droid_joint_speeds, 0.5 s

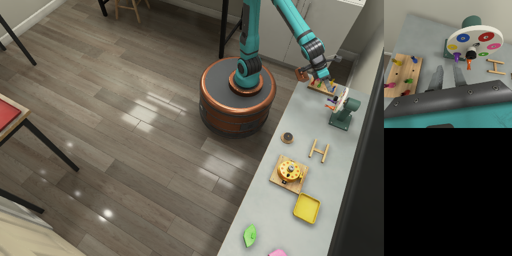R joints 37 -16 124 29 36 103, 537 -284 935, 66 -15 -73, 22 -90 38, 24. Base. Camera 330 -1342 1952, -26 46 -85, 89 45 -3

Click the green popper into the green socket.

[-0.54, -0.03, -0.07, -1.18, 0.49, 0.02, 0.78, 0.000, 0.000, 0.000]
